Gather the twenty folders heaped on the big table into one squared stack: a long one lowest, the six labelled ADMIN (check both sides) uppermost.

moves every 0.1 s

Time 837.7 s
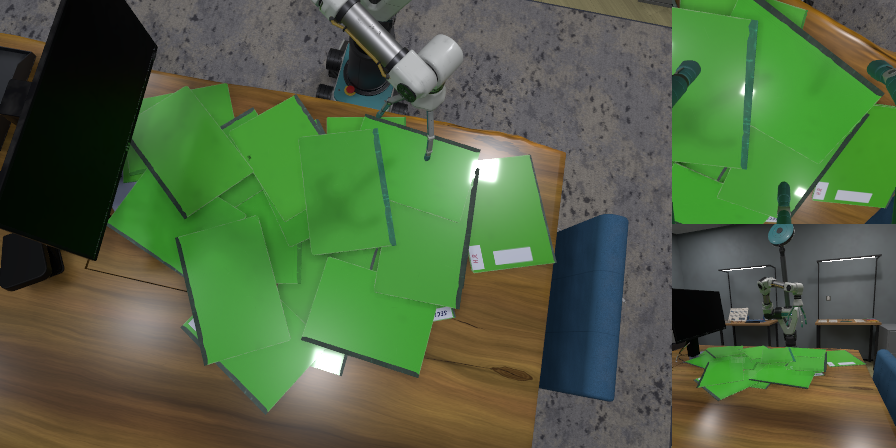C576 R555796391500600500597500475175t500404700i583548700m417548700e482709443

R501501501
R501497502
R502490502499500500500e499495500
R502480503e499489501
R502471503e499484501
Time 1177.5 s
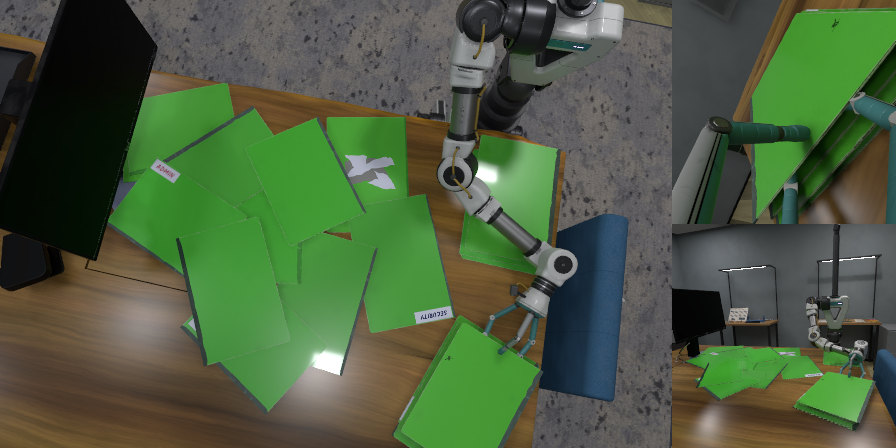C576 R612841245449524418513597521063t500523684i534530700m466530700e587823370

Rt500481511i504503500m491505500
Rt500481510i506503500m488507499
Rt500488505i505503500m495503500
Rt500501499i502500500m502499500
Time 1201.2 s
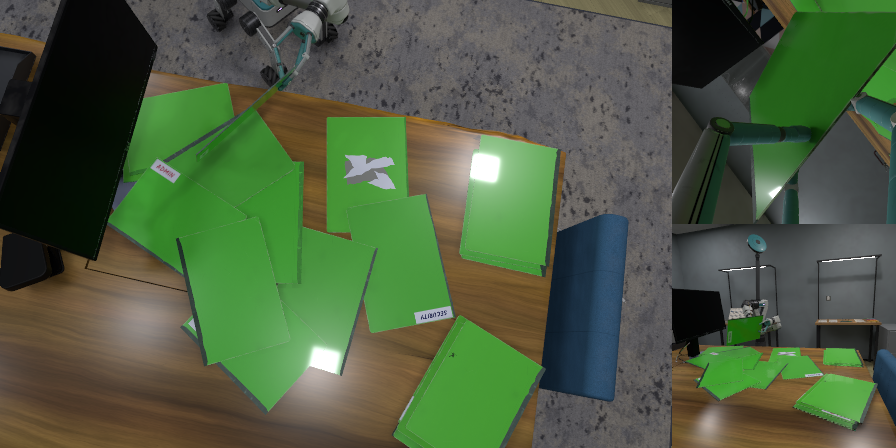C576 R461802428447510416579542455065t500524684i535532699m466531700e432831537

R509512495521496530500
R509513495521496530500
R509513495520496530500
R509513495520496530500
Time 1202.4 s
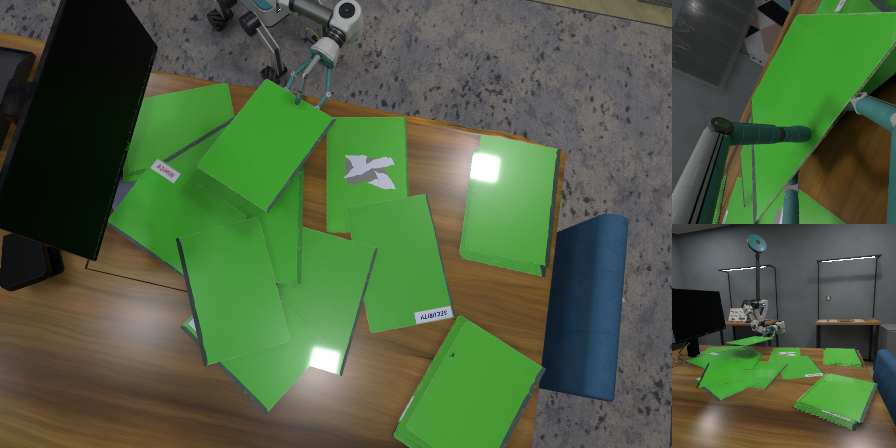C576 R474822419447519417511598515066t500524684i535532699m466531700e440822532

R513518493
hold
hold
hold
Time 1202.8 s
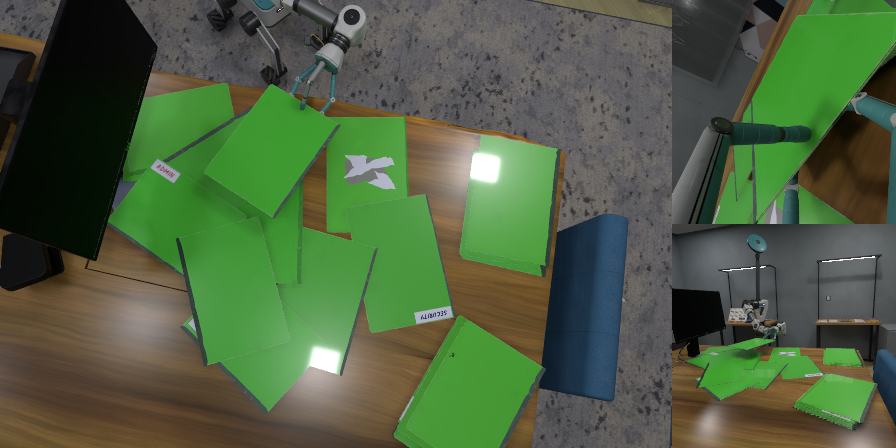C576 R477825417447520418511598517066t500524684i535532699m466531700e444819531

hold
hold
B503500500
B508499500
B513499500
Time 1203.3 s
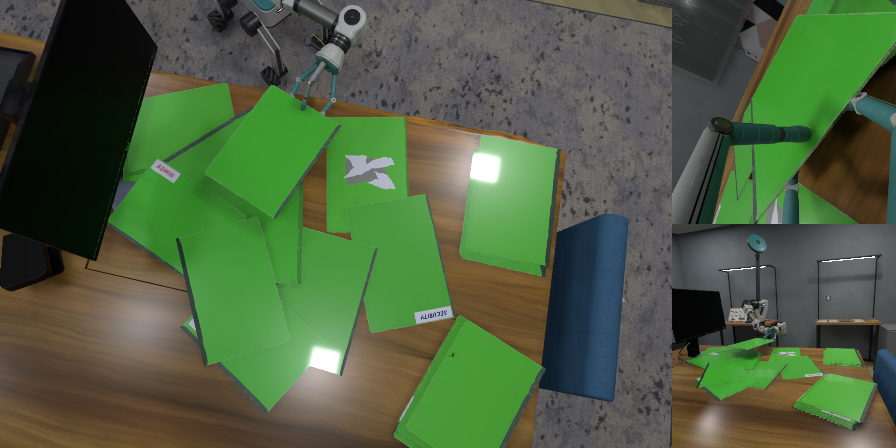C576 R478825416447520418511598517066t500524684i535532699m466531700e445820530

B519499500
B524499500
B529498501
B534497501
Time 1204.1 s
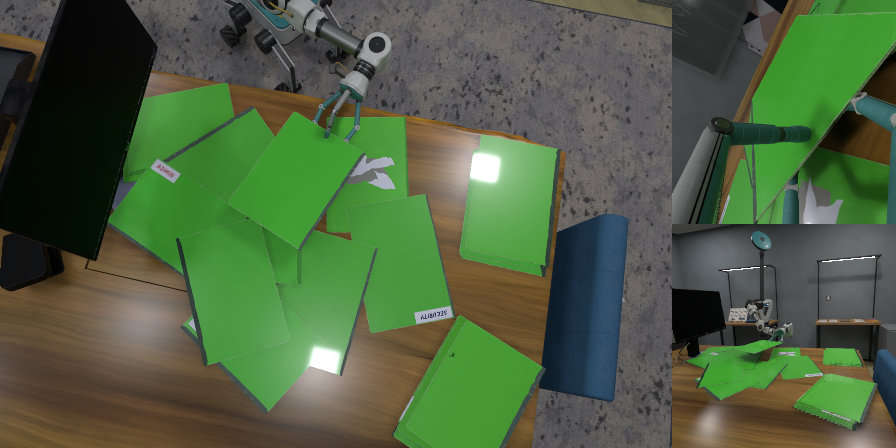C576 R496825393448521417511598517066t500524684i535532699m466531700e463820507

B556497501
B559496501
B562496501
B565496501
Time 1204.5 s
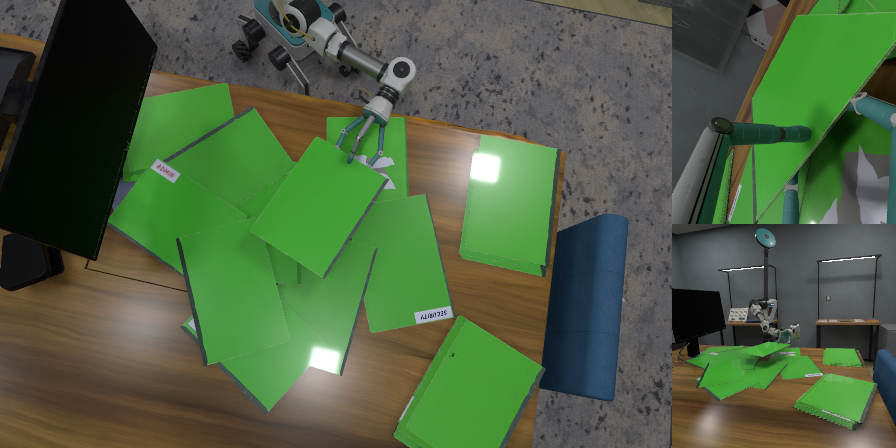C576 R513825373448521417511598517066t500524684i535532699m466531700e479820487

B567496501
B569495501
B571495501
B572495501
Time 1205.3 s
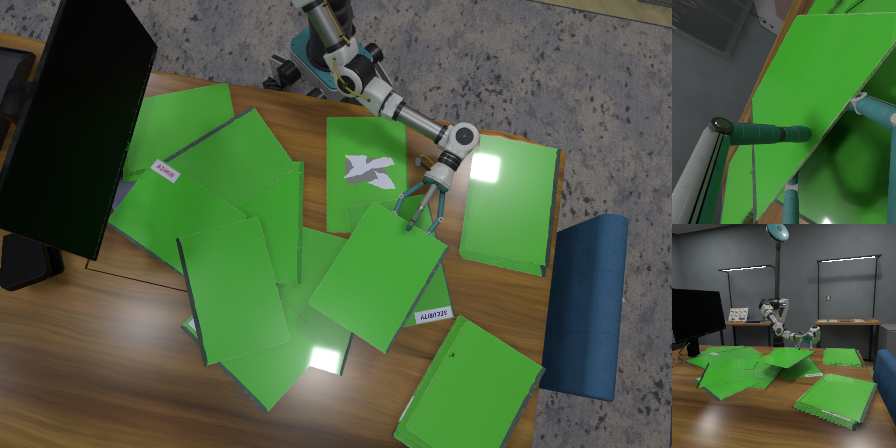C576 R553825324448521417511598518066t500524684i535532699m466531700e519820438

B571495501
B570495501
B568495500
B566496500
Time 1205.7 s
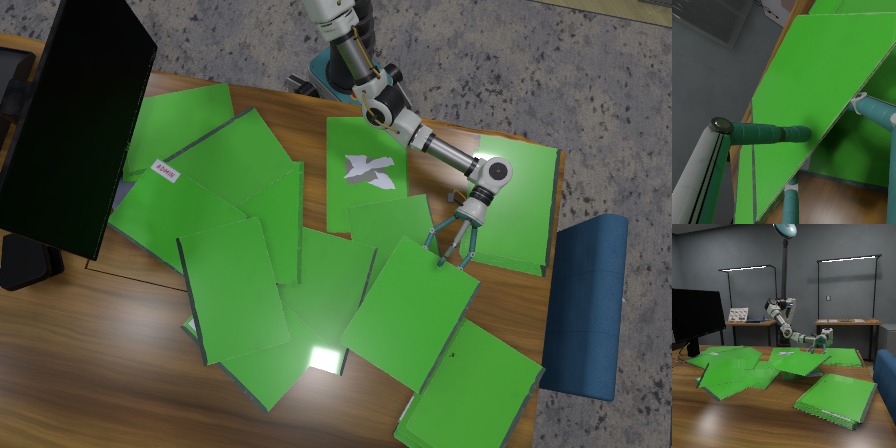C576 R573826299448521417511598518066t500524684i535532699m466531700e539820413

B563496501
B560496501
B557496501
B554497501
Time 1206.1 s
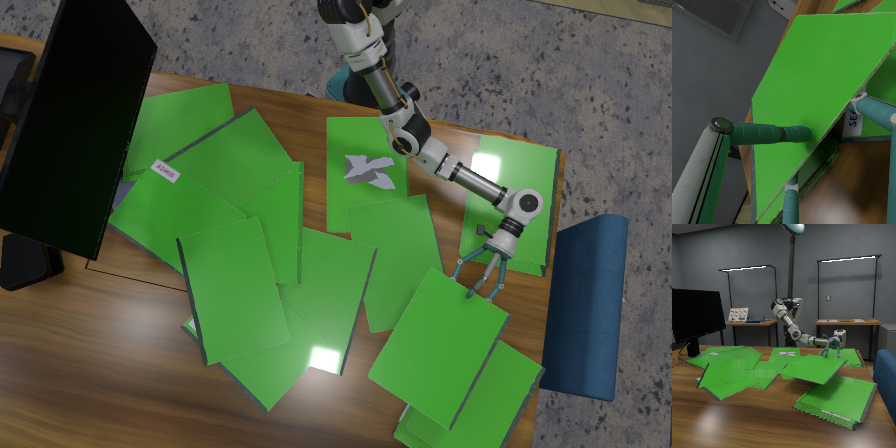C576 R591825278449521417511598518066t500524684i535532699m466531700e556820392

B550497501
B545497501
B541497501
B536498500
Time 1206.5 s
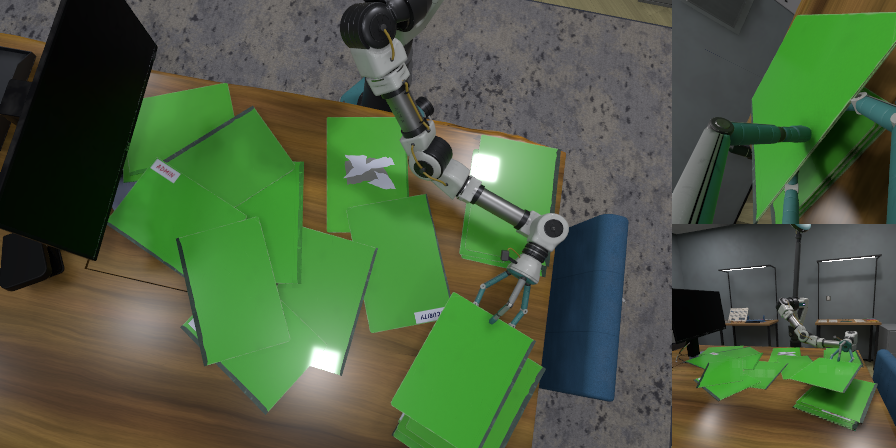C576 R605825263449520417510598518066t500524684i535532699m466531700e569820376

B531498500
B526498500
B522499500
B516499500
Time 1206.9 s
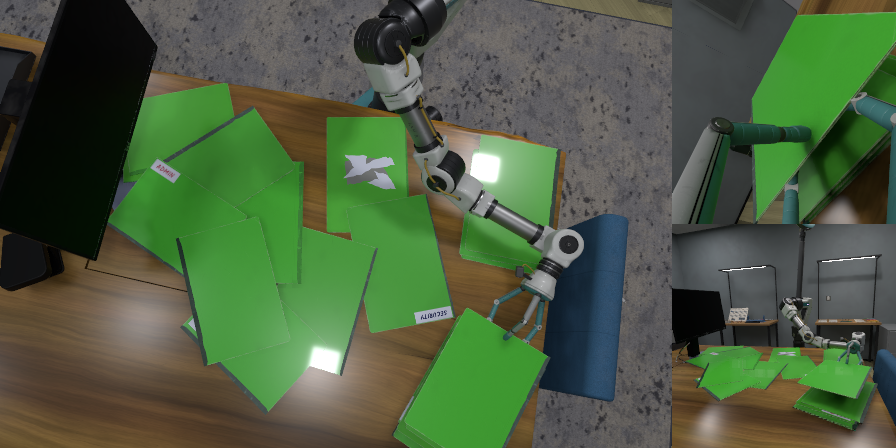C576 R612826253449521417511598518066t500524684i535532699m466531700e577820367

B510499501
B505500501
hold
hold
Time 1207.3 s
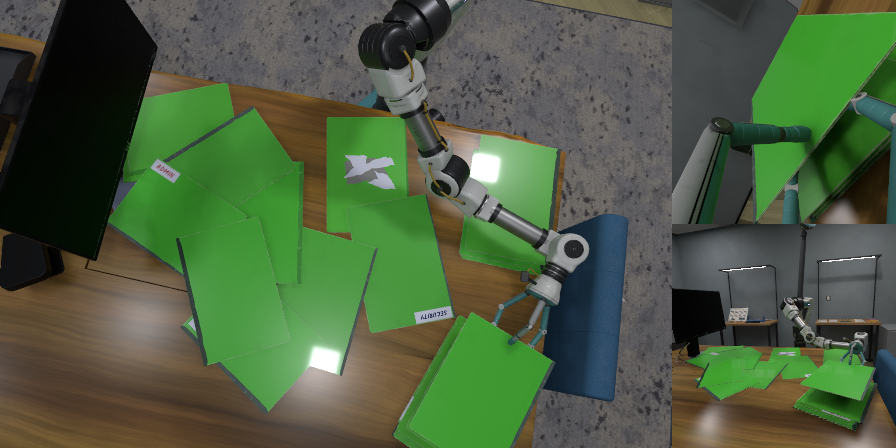C576 R614825251449521417510598518066t500524684i535532699m466531700e579820365

R496509497
R491520493500501500500
R488530489
R487533489500502500500
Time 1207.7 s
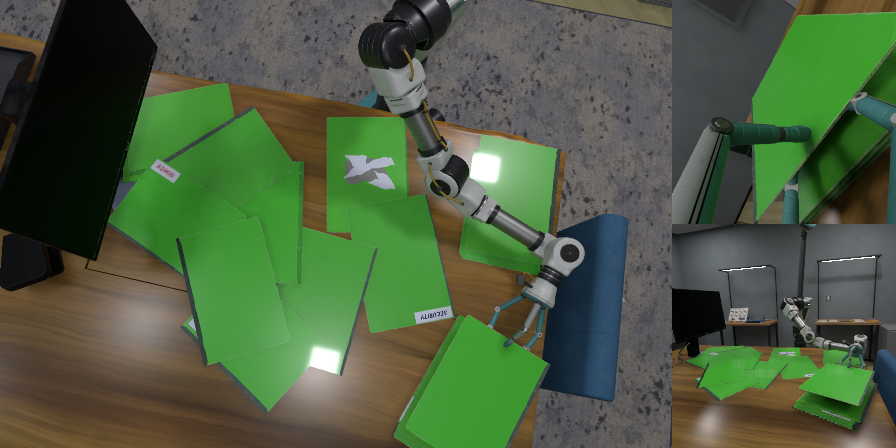C576 R612831249448521417511598518066t500524684i535532699m466531700e578820364

R491530492
R495524496
R498514499
R499506501
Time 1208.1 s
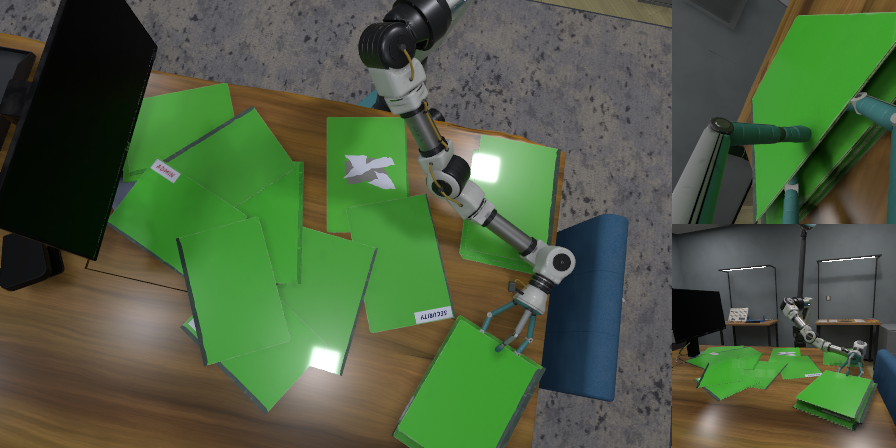C576 R610840246447521418511598518066t500524684i535532699m466531700e579819364

hold
hold
hold
Rt500486509i503502500m497502500
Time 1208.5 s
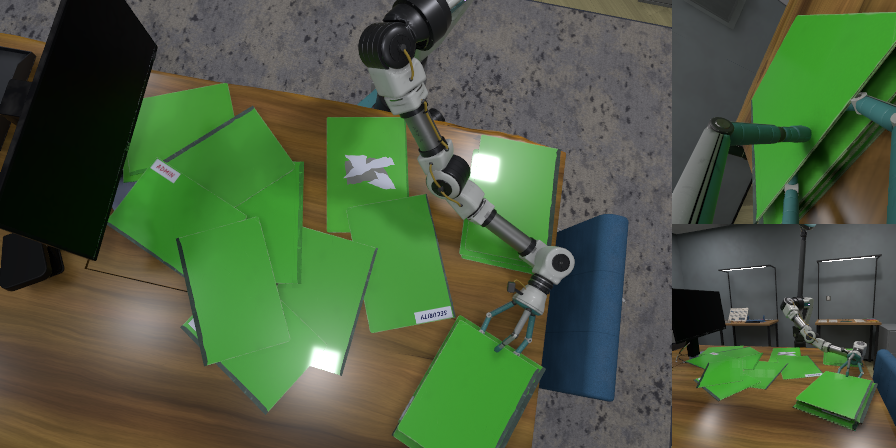C576 R610840246447521418511598518066t500524684i535532699m466531700e579819364

Rt500481511i504503500m496503500
Rt500481510i506503500m494503500
R500500502500500500500t500488506i503502500m497502500
Rt500501500i499499500m501499500
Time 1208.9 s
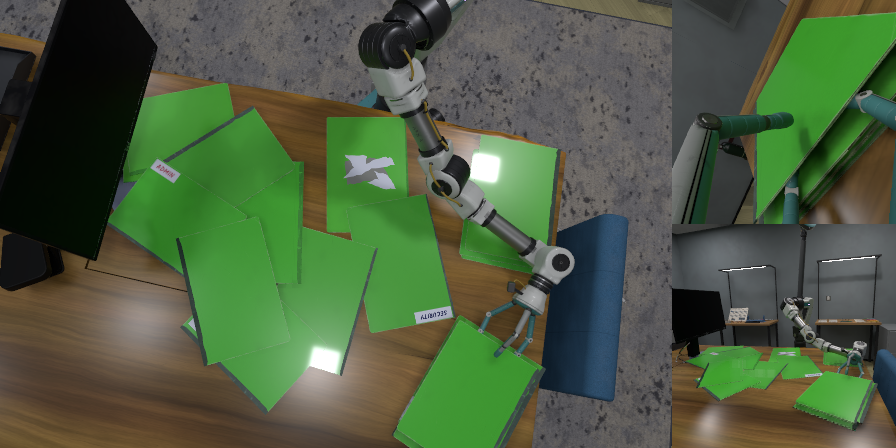C576 R610840246447521418511598518059t500503696i539535699m461534700e579819364

Rt500506497i496497500m504497500
Rt500507496i494496500m506496500
Rt500504498i496497500
Ri500499500m501499500
Ri502501500m498501500
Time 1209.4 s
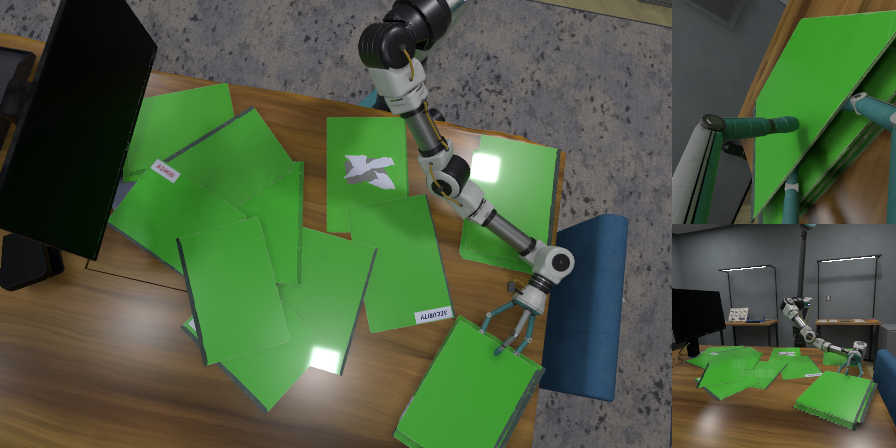C576 R610840247447521418511598518058t500511692i536532699m465532700e579819364

hold
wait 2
R499498500507500495500t500473506i489482500m511482500
R499496500515500490500t500462507i493484500m506485500
R500493501519500487500t500457506i499490500m500491500
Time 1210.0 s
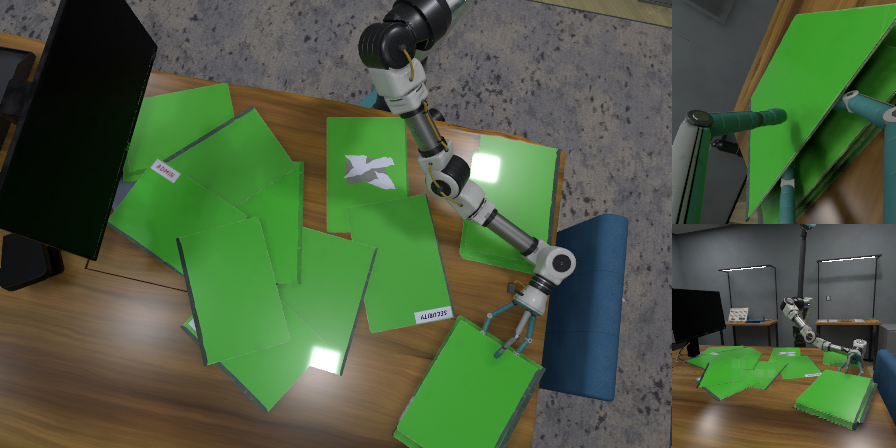C576 R610840246448529419515596525043t500488697i530520700m471520700e579819364

R502494505519500487500t500467502i510503500m490503500
R506494510516500490500t500475501i517508500m486507500
R510493516512500493500t500483500i518509499m488507499
R512487520509500494500i509505500
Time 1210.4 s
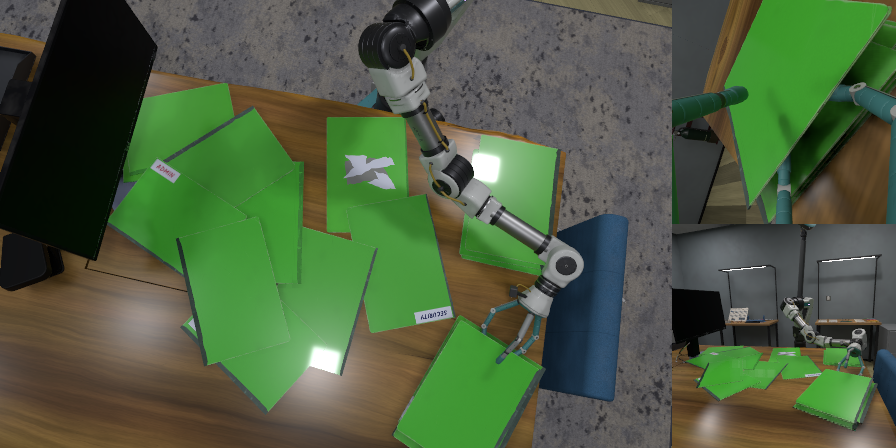C576 R612840249454551427527586543088t500450700i545526700m458525700e581817364

R512478521509500494500i501501500m496502500
R507461514511500493500
R498450503513499492500
R483454481514497491500
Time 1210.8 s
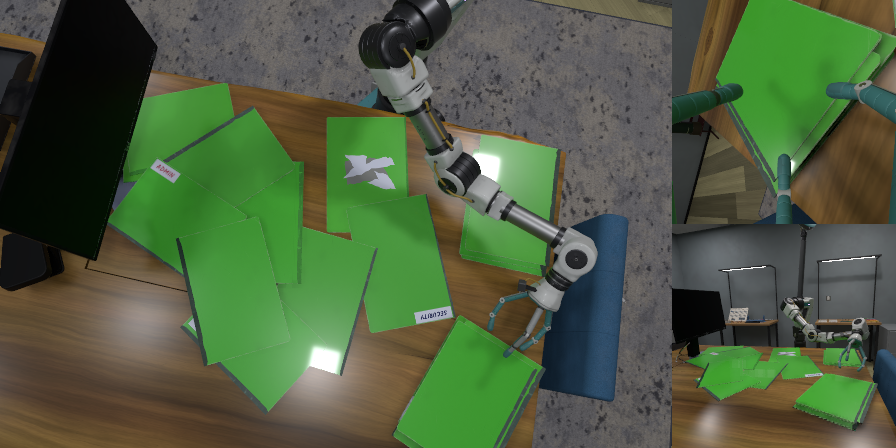C576 R615830254458563434533578553094t500447700i547527700m453527700e585814364

R468467462515494491500
R459478450515493492500
R459485448513493492500
R466488457511495494500
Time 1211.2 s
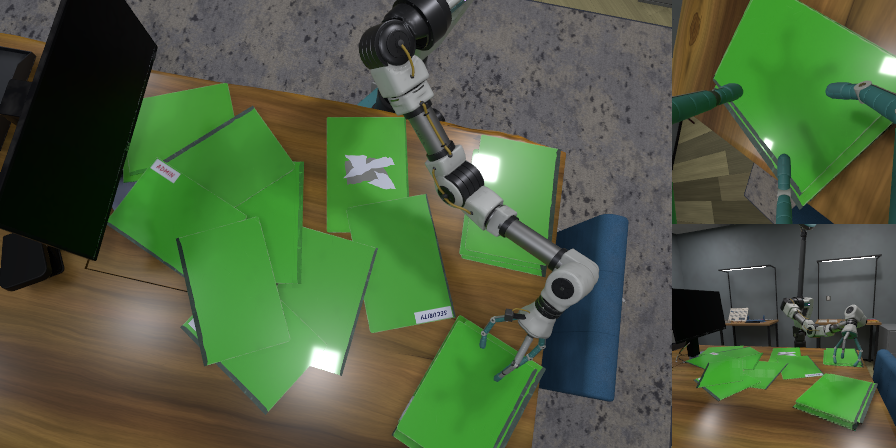C576 R604822240469577444536564568094t500447700i547527700m453527700e581802352

R474492468508496495500
R485495482
hold
hold
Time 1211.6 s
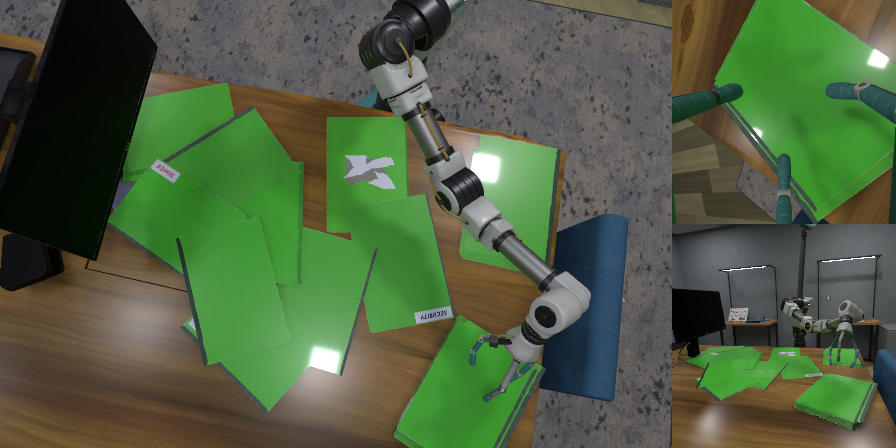C576 R598820232475582449536557574094t500447700i547527700m453527700e579793346

hold
R499499502
hold
B500500498
B500500491
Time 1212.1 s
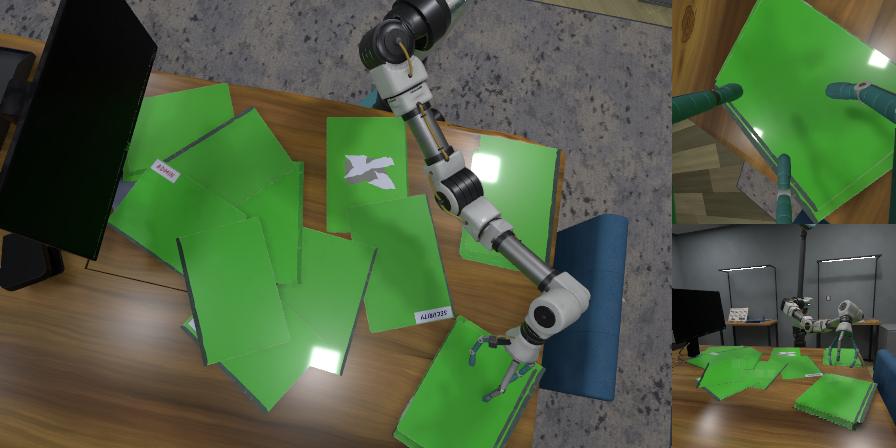C576 R597820231474582449536557573094t500447700i547527700m453527700e578794346

B500500480
B500500470
B500500461
B500500452
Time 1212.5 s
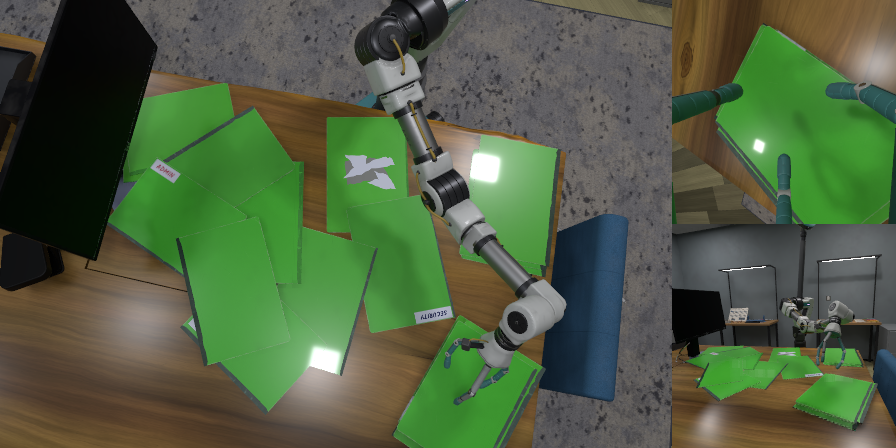C576 R577820229470582451542558570094t500447700i547527700m453527700e568794345

B500500443
B500500437
B500500431
B500500427
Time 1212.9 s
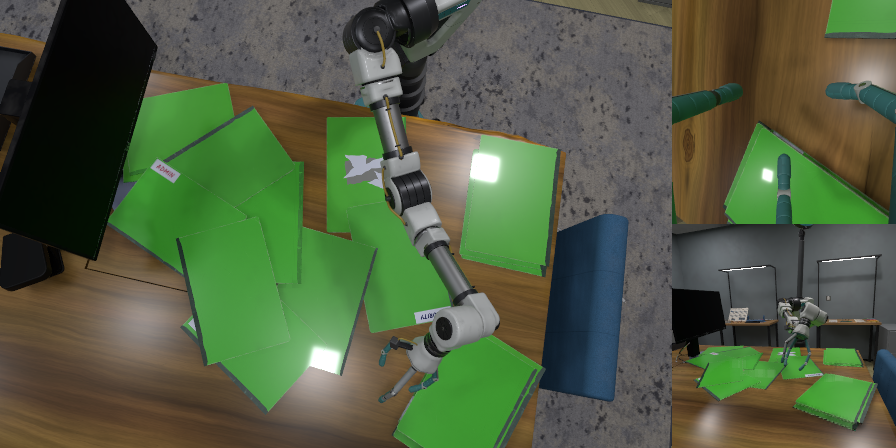C576 R531820230461582458555557561094t500447700i547527700m453527700e544794345

B500500423
B500500422
B500500422
B500500422
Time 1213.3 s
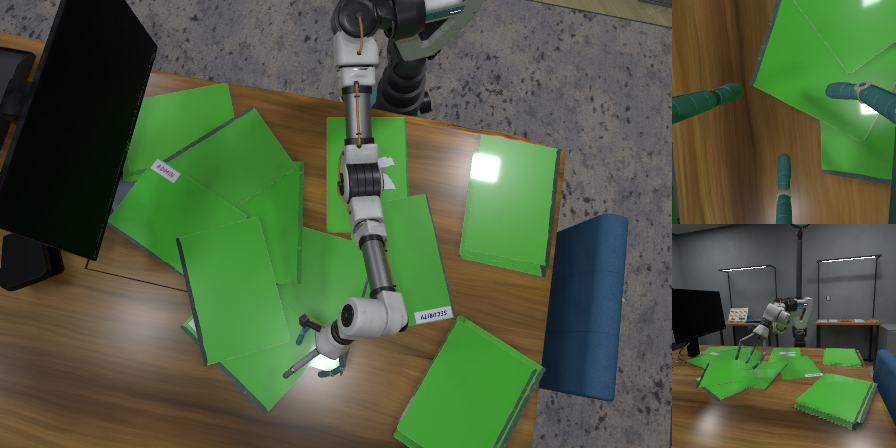C576 R476820244453582468568557546094t500447700i547527700m453527700e516794352

B500500425
B500500429
B500500434
B500500440
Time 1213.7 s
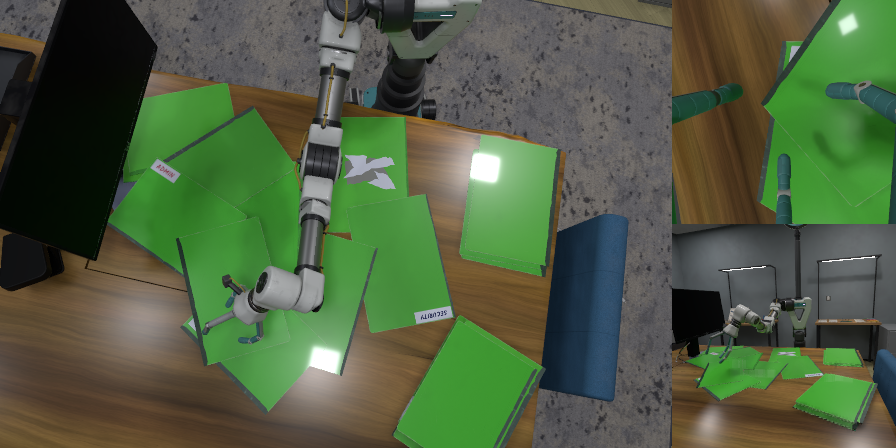C576 R429820268447582479576557530094t500447700i547527700m453527700e492794365

B500500448
B500500456
B500500465
B500500475
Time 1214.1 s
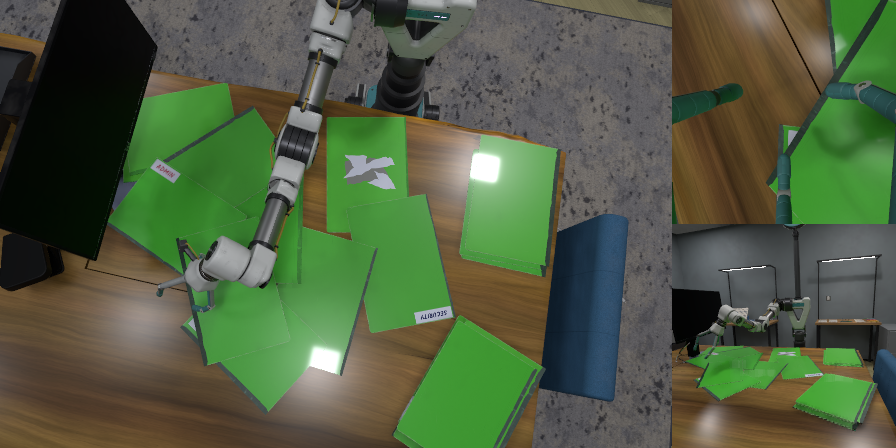C576 R403820288444582487580557519094t500447700i547527700m453527700e479794375

B500500486
hold
hold
R496512500t500498500i501500500m499500500 B500500500
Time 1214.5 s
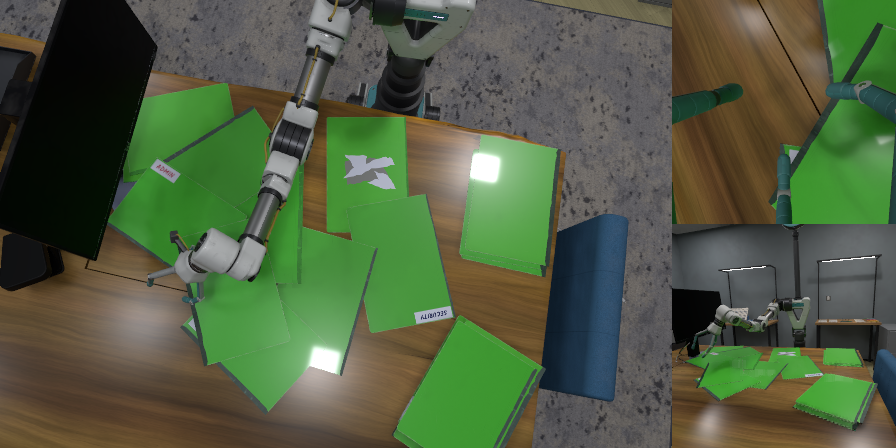C576 R398820292444582488580557517094t500447700i547527700m453527700e476794377

R489526498t500493500i506503500m494503500
R481542497t500488500i510506500m490506500
R478549496t500486500i512507500m488507500
R482547497501498500500
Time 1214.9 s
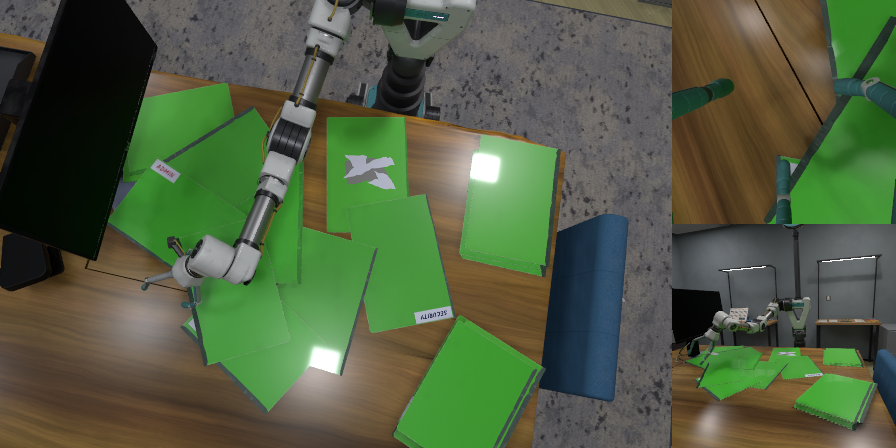C576 R393831291444582489580557517116t500435700i556532700m444532700e474793378

R488540498501496501500
R494531499503494501500
R498524501503494501500
R500514501
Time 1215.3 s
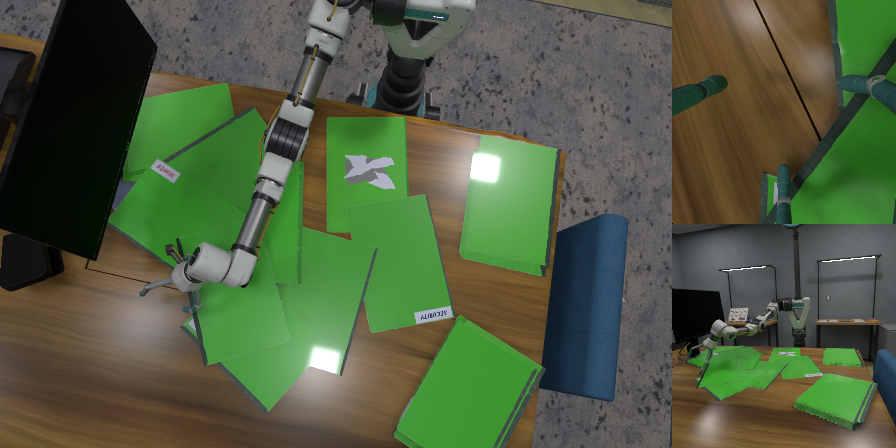C576 R389843290444582488579557523125t500431700i560534700m440534700e473793378

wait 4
Ri501501500
hold
R502499502
hold
hold
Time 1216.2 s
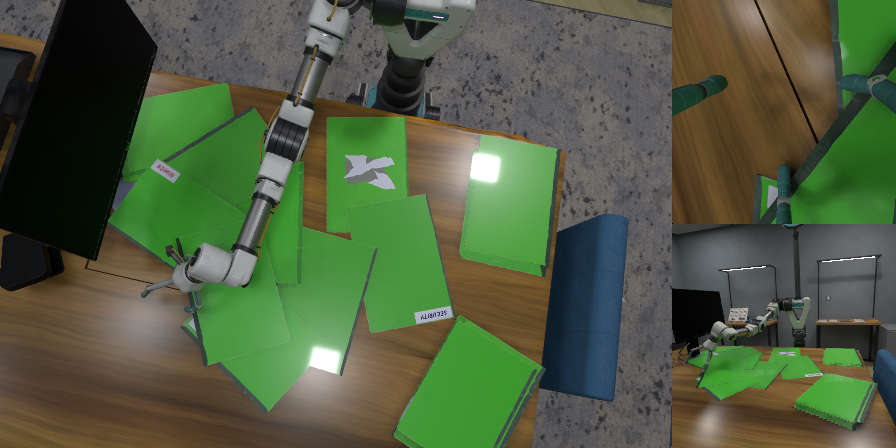C576 R389845290444582488578557525125t500431700i560534700m440534700e473794379

hold
R507500503500499500500
R513500505
R521500508
R526499510501500499500
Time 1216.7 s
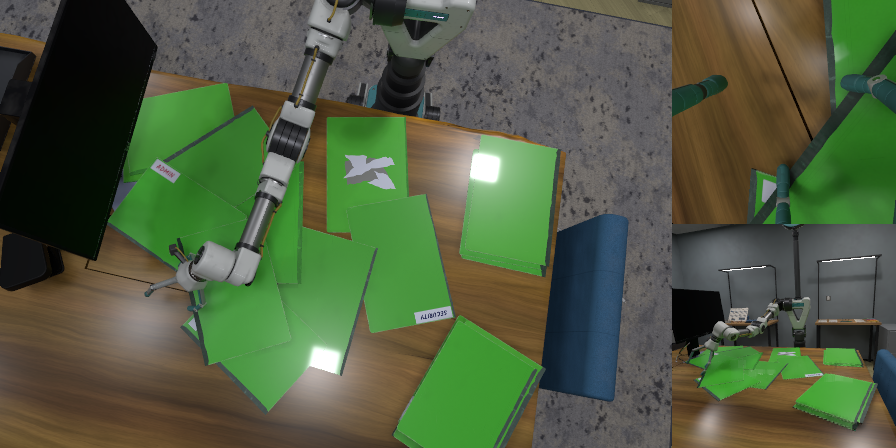C576 R392845290444582487578557525125t500431700i560535700m440533700e474798380

R532500511501500498500
R537500511501500497500m500502500
R540500512501500497500
R541500513502501497500i500501500m500503499
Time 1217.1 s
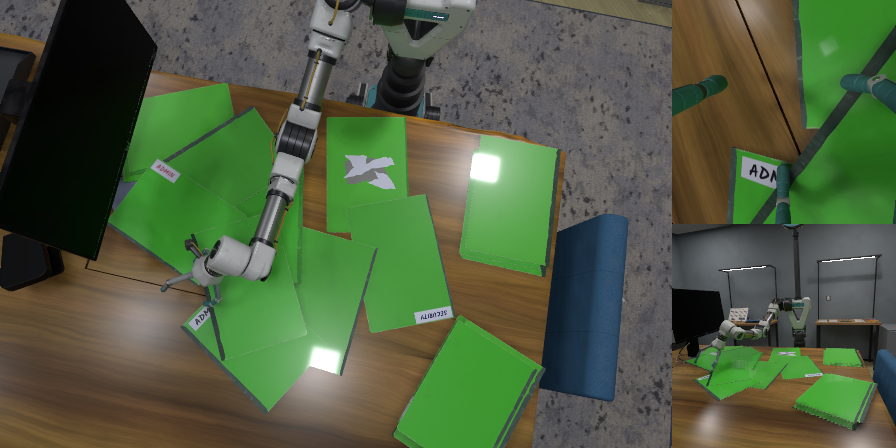C576 R404845294446584488580555526125t500431700i560534700m440533700e479807383

R541501513502501496500
R541501512m499503499
R541501512501500496500i499501500
R540500512501500496500m499503500e521511502
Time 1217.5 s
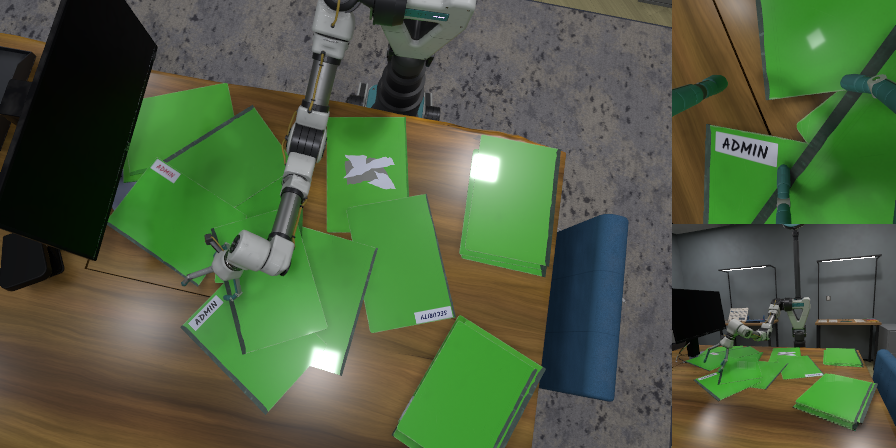C576 R417845298450586489582551526125t500431700i560535700m440534699e485814386

R533498510i499501499
R524494507501501498500
R515483505499504499500i501499500m500500501
R509470503498506499500m500499500
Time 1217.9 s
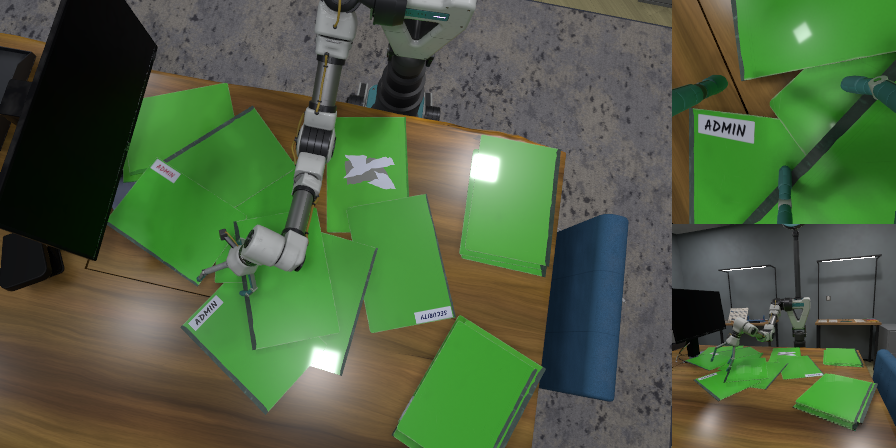C576 R427843301452587490584549525126t500431700i559535699m439537699e491816386

R504453501
R501443501500500500500
R499446501502497500500m500499500
R499457501503495500500
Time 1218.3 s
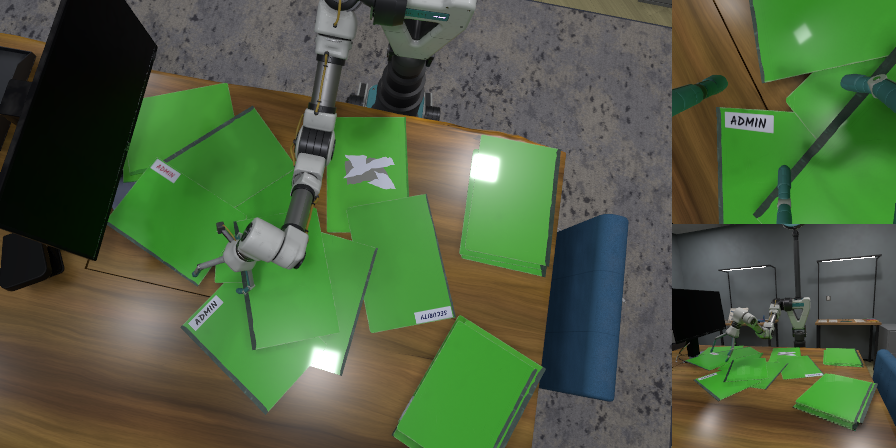C576 R427827301452587490584549523126t500431700i560534699m440535699e490809382

R500474501
R500487501
hold
hold
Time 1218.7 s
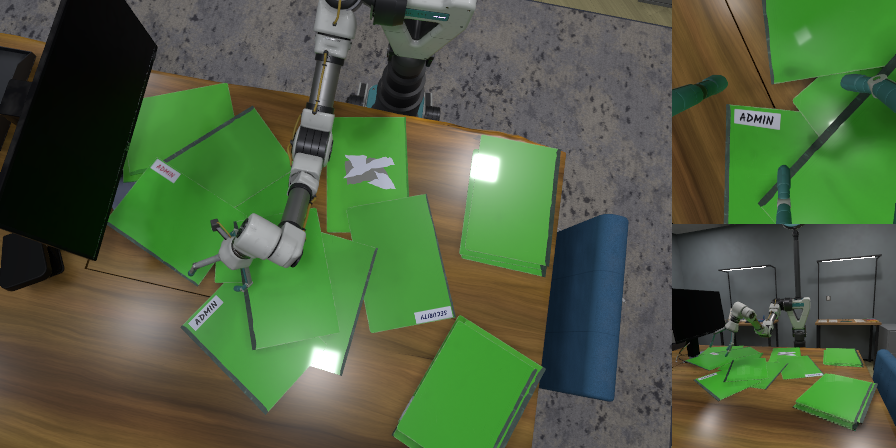C576 R427820301453588491584548527126t500431700i560534699m440535699e489806380

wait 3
R501500500
hold
R501500500
hold
hold
R511493503
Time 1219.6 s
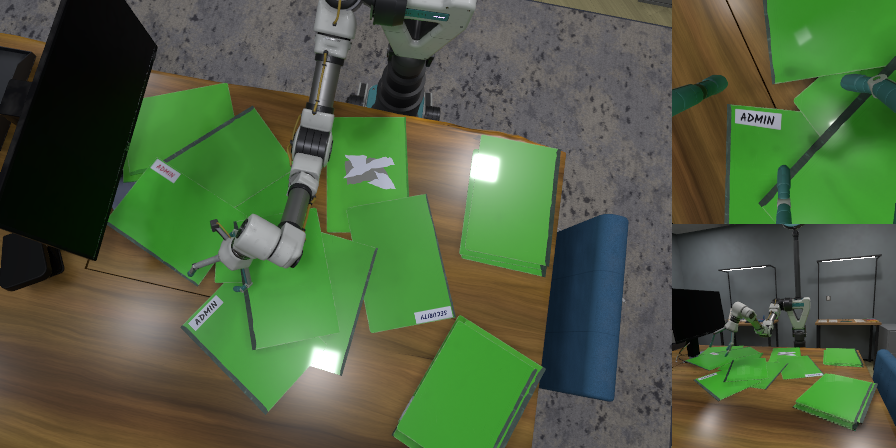C576 R427820301453588491584548527126t500431700i560534699m440535699e489805379

R521487505
R529482506e520496493
R528483506e525494492
R520488504e519494493
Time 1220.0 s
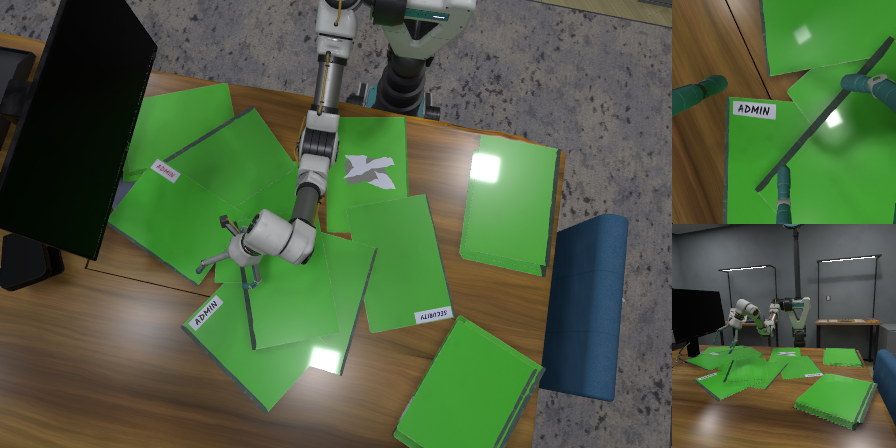C576 R434815302453588490584548527126t500431700i560534699m440535699e494805378

Re509495496
hold
hold
hold
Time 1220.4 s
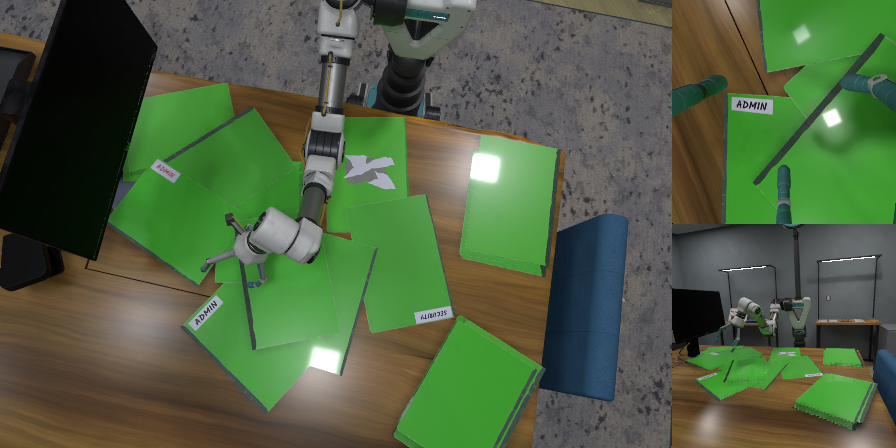C576 R437814302453588491584548527126t500431700i560534699m440535699e497805377

B499500504
B495501515
B491503530
B486504544
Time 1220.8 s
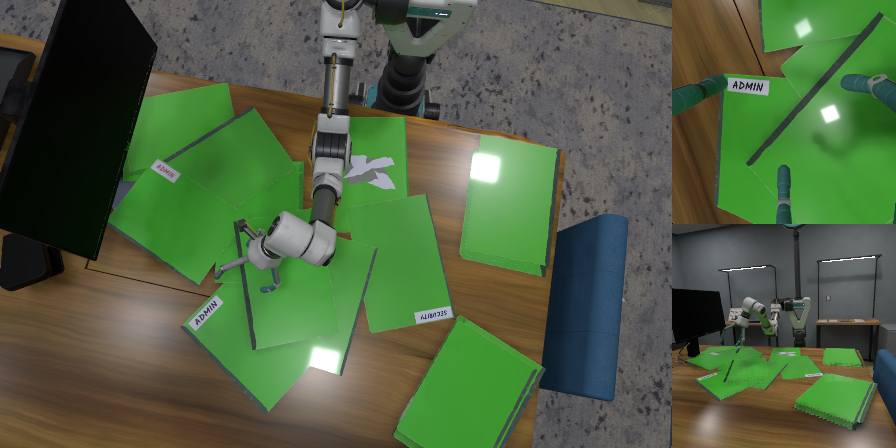C576 R448814297454588488582548532126t500431700i560534699m440535699e502805377

B482504556
B479504565
B479505569
B479505569
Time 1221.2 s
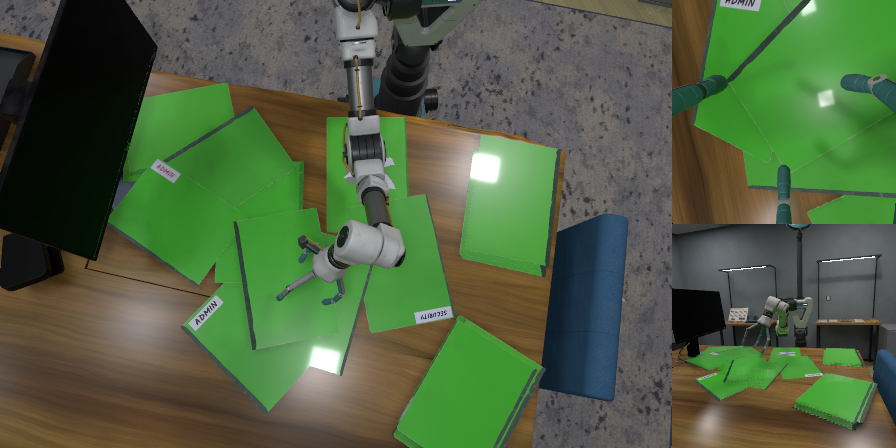C576 R488813287457588479574548547126t500431700i560534699m440535699e523805375

B480504565
B482504557
B485503546
B490502532
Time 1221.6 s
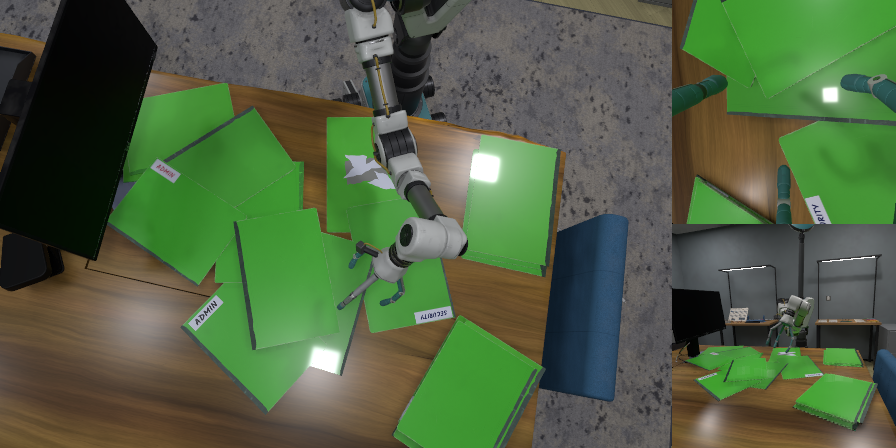C576 R520813285460587472565548559126t500431700i560534699m440535699e542805378

B495501517
hold
hold
hold
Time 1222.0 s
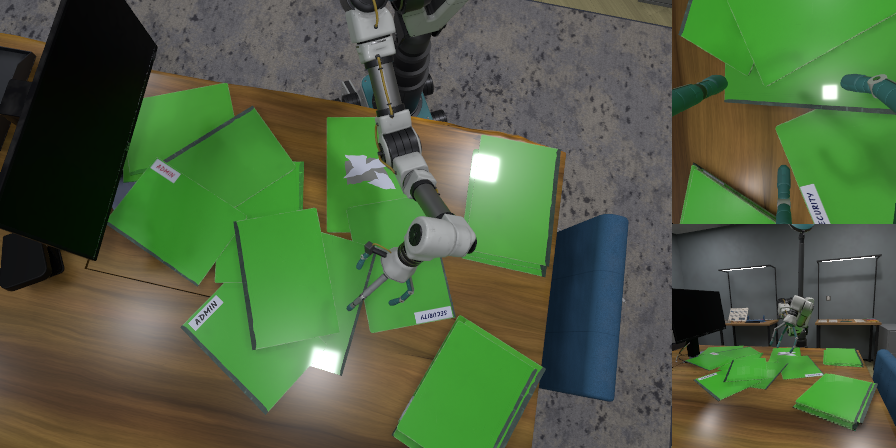C576 R523814285461588471564548560126t500431700i560534699m440535699e545805379

hold
hold
hold
R499499500
R496499498499499500500
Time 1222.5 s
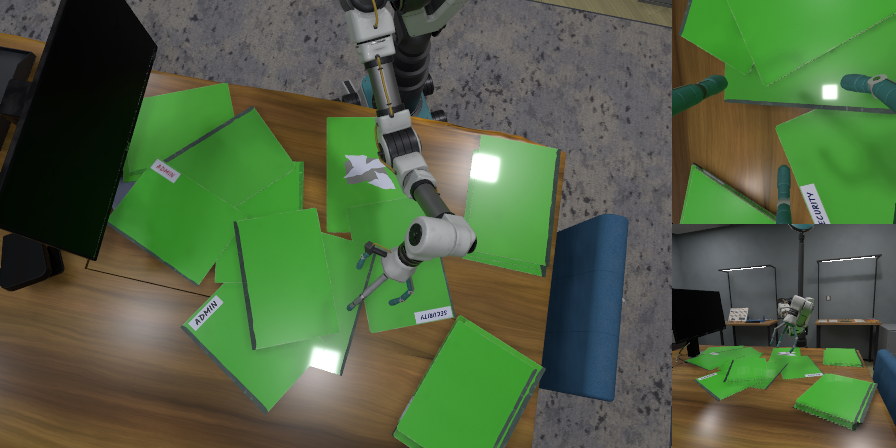C576 R523814285461588471564548560126t500431700i560534699m440535699e545805379

R492498494498498501500e489497495
R487496490497497501500e483497493
R482494486497496502500e477496491
R477492483496495502500e471494490
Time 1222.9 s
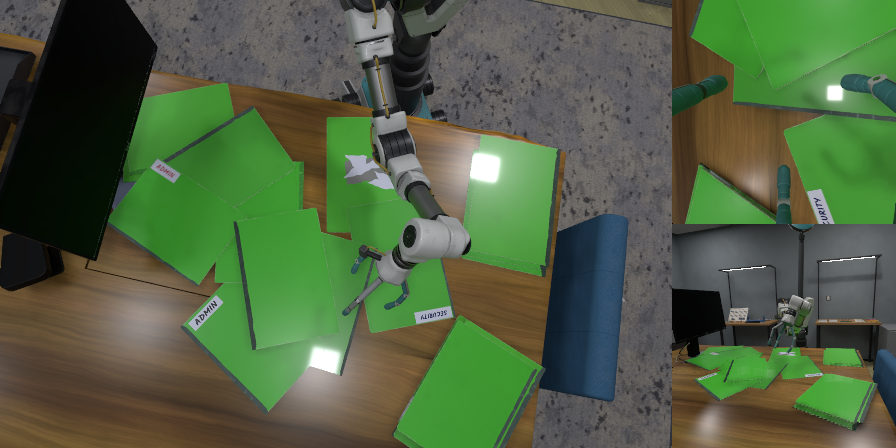C576 R519812281461586468562550561126t500431700i560534699m440535699e541805377

R472492480496494503500e465494490
R467491478495493503500e460493490
R463490476495493503500e455492491
R458490475495492504500e450490492
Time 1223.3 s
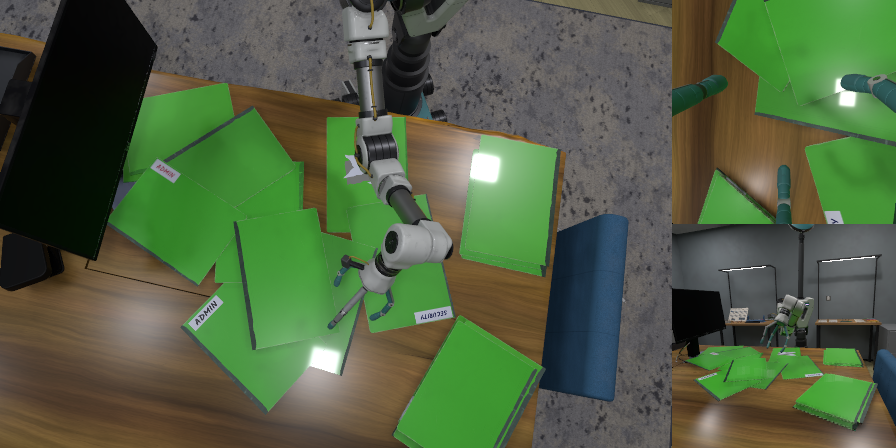C576 R509809273461583461555555562126t500431700i560534699m440535699e528803374

R454490476496491504500e445488493
R450491478496490504500e440486496
R446491480497490504500e437484499
R442493484498491504500e434482502
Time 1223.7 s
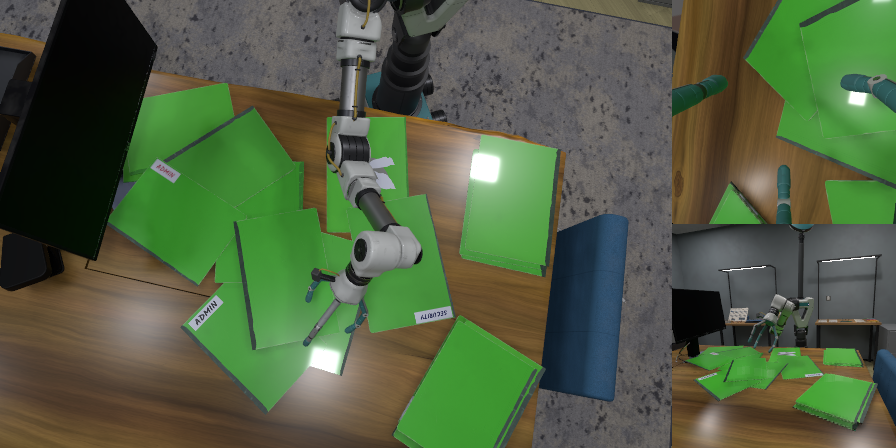C576 R492806264461580454546560565126t500431700i560534700m440535699e509800373

R438495488499491504500e433480506
R435498493500491503500e432478510
R431500498501492502500e432475515
R428502504502493502500e433473519
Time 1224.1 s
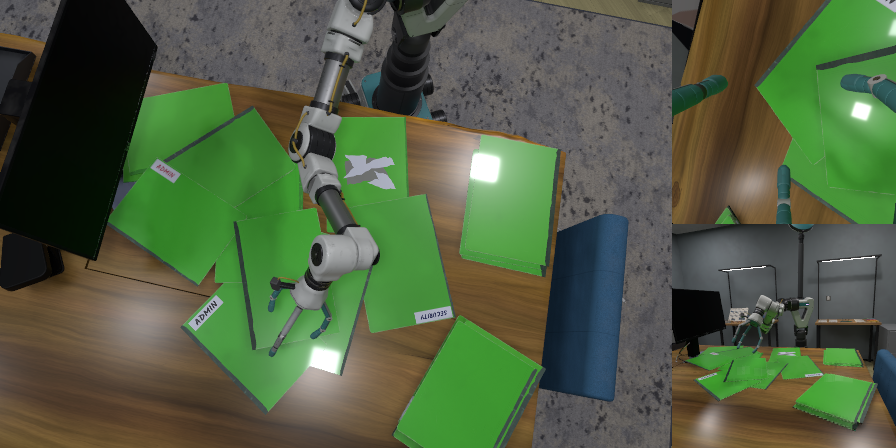C576 R470805260462578450536562570126t500431700i560534700m440535699e486793376

R425505510503495501500e434471524
R423507517503496500500e436470528
R422508524504497498500e440469531
R422509531504499497500e445469534
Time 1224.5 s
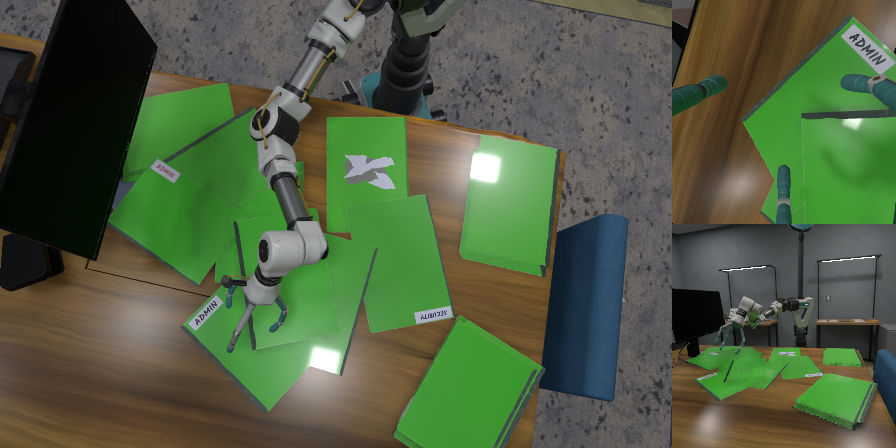C576 R445807264464580451532560574126t500431700i560534700m440535699e464784385

R423509536504500497500e450470535
R424509540504502496500e455469537
R427508544504503495500e460470538
R430506547503504495500e464471537
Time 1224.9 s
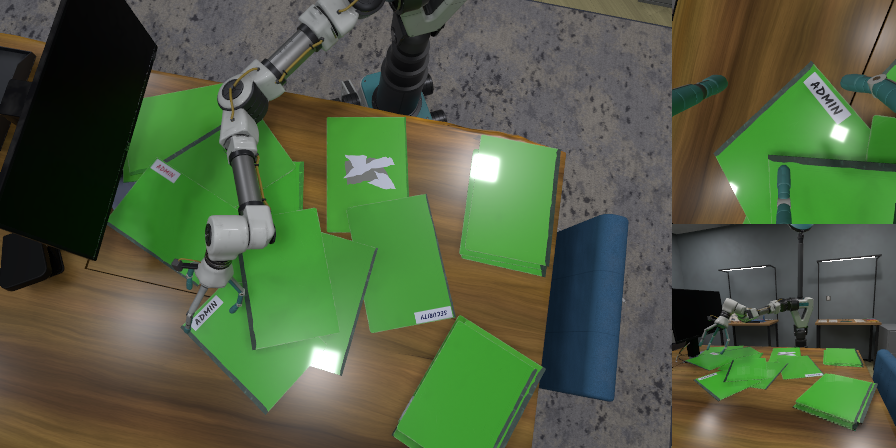C576 R419811276467583456536554576126t500431700i560534700m440535699e446774398

R435505548502504495500e469474536
R440504548502505494500e475476535
R447504547501505494500e478477531
R453503544501506495500
